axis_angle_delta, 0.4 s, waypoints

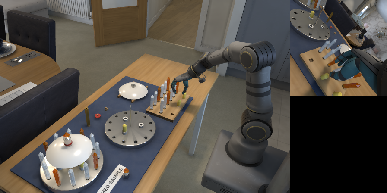R 424 -174 943, 0 1 -100, 97 23 0, 28, tips 13 19 105, 20 60 106, 5 60 105. Base. Camera 143 774 1607, 36 -72 -59, -88 -47 4

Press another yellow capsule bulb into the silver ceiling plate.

position: -0.5 -1.2 -7.0; rotation: -0.85 -0.21 -0.48 0.7; gripper: 2.9; thumb: 0.0 0.0 0.0; index: -0.1 -0.1 -0.1; middle: -0.1 0.1 0.0
base: 0.0 0.0 0.0
